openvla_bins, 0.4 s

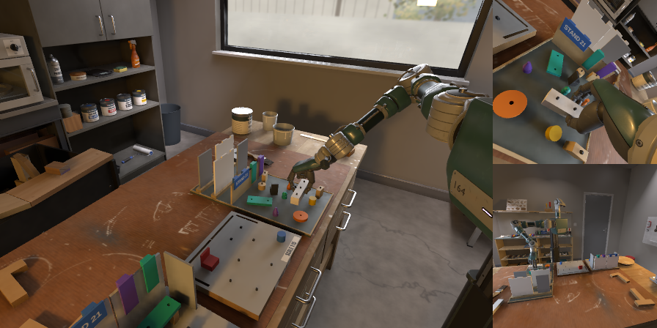R 199 92 1090, -2 87 49, -89 -23 38, 25, tips 15 26 124, 23 67 125, 6 67 125, -9 40 58, -21 40 53. Base. Camera 656, 2 -87 -49

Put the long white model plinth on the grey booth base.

103 144 63 128 129 128 28 128 128 128 128 128 128 128 128 128 127 129 127 128 128 128 128 128 128
